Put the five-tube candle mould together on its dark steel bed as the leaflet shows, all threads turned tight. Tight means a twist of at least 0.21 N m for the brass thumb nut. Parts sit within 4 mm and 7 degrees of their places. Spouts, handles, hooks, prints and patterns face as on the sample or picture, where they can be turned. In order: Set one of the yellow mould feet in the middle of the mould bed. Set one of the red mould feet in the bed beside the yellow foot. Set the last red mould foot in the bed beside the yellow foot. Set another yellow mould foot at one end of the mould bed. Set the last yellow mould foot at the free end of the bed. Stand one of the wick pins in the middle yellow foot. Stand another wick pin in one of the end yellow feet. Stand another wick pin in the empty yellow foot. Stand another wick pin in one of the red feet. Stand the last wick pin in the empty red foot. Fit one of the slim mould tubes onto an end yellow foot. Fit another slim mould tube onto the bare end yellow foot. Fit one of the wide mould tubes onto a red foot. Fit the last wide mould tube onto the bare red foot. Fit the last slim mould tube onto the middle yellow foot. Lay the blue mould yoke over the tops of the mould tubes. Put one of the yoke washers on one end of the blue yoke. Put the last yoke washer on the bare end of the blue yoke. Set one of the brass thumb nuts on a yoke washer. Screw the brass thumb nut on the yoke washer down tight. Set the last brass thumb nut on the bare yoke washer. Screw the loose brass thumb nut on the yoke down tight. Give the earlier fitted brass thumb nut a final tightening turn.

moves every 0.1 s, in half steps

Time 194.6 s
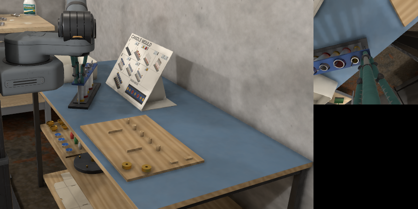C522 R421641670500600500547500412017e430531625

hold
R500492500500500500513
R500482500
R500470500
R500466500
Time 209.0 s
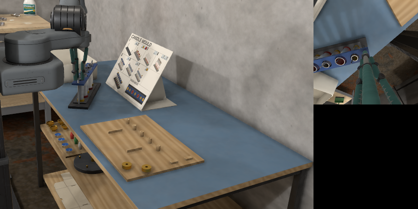C522 R421638670500600500546500411022e425512639

R499514502
R499516502
R500516500
R500512500
hold
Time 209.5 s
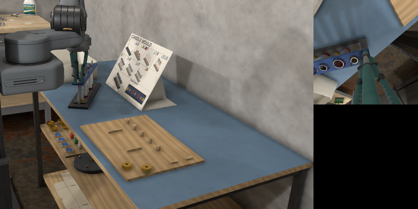C522 R421641670500600500546500411022e425515642

R500502500
hold
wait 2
R500500500499500502523
hold
hold
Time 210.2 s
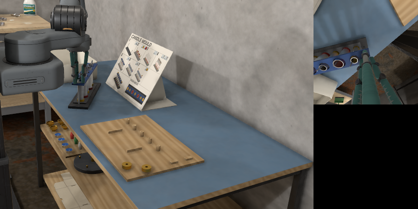C522 R421641670499600499546500411030e425515642

hold
R500502500
hold
hold
hold
R500498500
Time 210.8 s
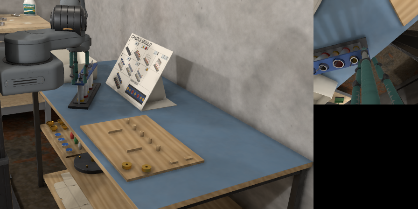C522 R421641670499600500546500411045e425515641

R500486500
R503474497
R511464478
R522458454
R534470431
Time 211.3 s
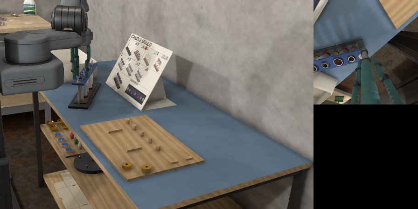C522 R424633663499600500546500411045e427509634

R542488411
R547502404
R547510404e538488449
R547516402e542500444
R547520402498500499500e540504442
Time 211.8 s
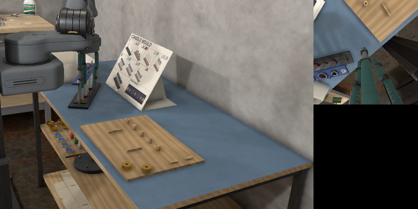C522 R437634637499600500546500411045e437504620

R547520402e540510442
R545520403e539512439
R545522403
R547522404
R547520404500500500500
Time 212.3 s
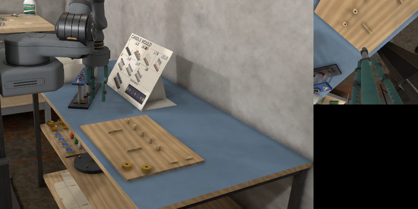C522 R448640614500600500547500412045e448507604

R547520404
R547522402
R547522404
R547520404
R547520404
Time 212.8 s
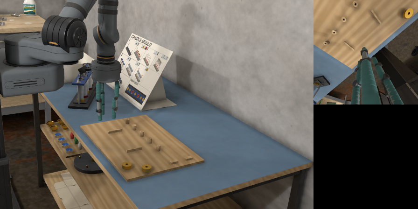C522 R462646585499600500547501412045e461512585

R547520402
R549522405499500497500
R547522404
R547522404
R548522406
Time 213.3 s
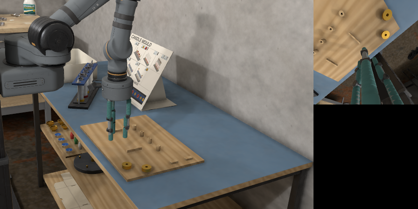C522 R475652559499600501547501412045e476518562

R546524406
R542526413
R538526424
R528522448
R518516472
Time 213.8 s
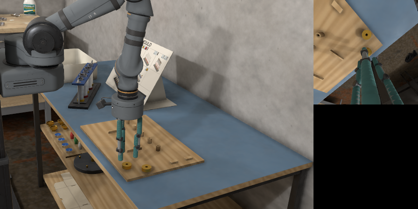C522 R484658540499600501547501412045e486525539

R508510490
hold
hold
hold
R501512498
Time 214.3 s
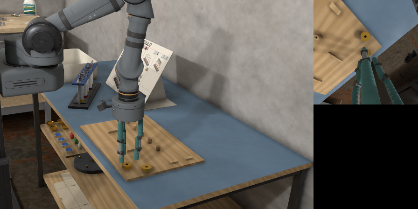C522 R485660538500600500547500412045e486526538

R502526494
R502530494
R501528496
R500516500
hold
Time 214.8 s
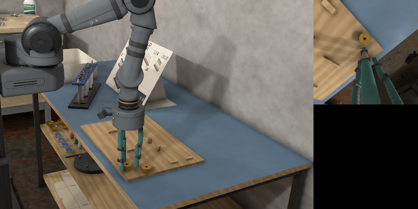C522 R485666537500600500547500412045e489533538

hold
hold
R500500500500500500480
R500500500500502500500
hold
R500500500500500500500
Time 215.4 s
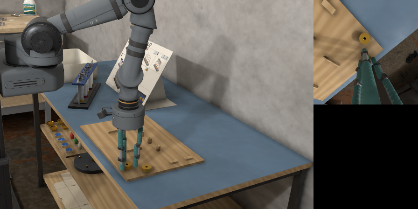C522 R485666538500600500546500411034e489533538

R500500500500498500500
R500498500
R499488502
R496474507500500500491
R487460527e470460526
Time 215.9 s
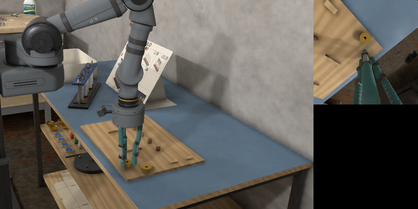C522 R485664538500600500547500412030e488530538

R475450551
R463452574
R458460589
R456468595
R454472594
